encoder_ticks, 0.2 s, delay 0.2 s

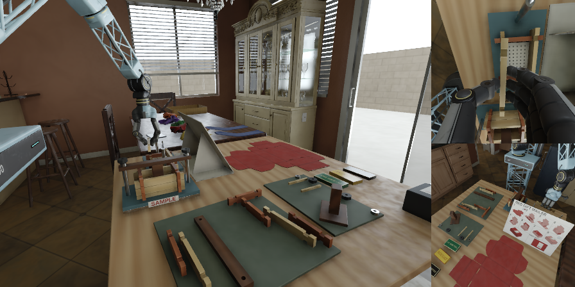R joints -52 41 -3 102 2 37 55, 504 510 156, 2 -1 -100, 99 -12 2, 8, tips 0 -17 176, 30 14 179, 0 14 178, -30 15 178. Torso joints 529. Base. Camera 411 -574 439, 37 88 -29, 92 -40 -4
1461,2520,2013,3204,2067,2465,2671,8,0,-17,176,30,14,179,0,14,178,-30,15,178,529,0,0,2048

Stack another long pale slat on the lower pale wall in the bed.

1461,2593,2028,3164,2054,2424,2638,0,0,-8,173,30,8,177,0,9,176,-30,10,176,530,0,0,2048
